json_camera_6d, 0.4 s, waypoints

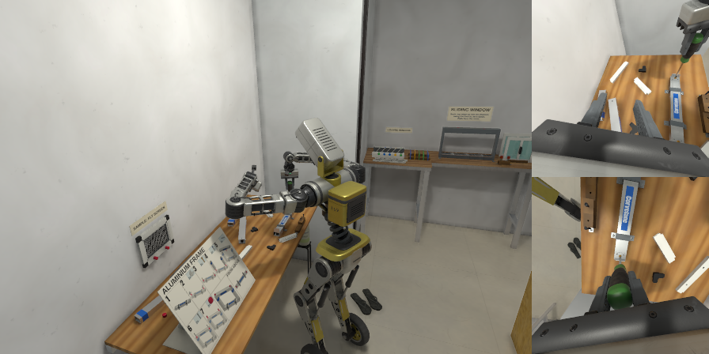R 156 68 2051, 6 92 39, -100 5 3, 28. L -82 61 1859, 0 26 96, 90 41 -12, 48. Base. Camera 1061, -6 -92 -39
{"right": {"position": [0.156, 0.068, 2.051], "rotation": [-0.006, 0.391, -0.921, -0.998, 0.055, 0.030], "gripper": 0.028}, "left": {"position": [-0.082, 0.061, 1.859], "rotation": [0.427, -0.873, 0.236, 0.904, 0.411, -0.115], "gripper": 0.048}, "base": [0.000, 0.000, 0.000]}

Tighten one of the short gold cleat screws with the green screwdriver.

{"right": {"position": [0.156, 0.072, 2.052], "rotation": [0.524, 0.302, -0.796, -0.850, 0.251, -0.464], "gripper": 0.000}, "left": {"position": [-0.082, 0.061, 1.859], "rotation": [0.427, -0.873, 0.235, 0.904, 0.411, -0.115], "gripper": 0.048}, "base": [0.000, 0.000, 0.000]}
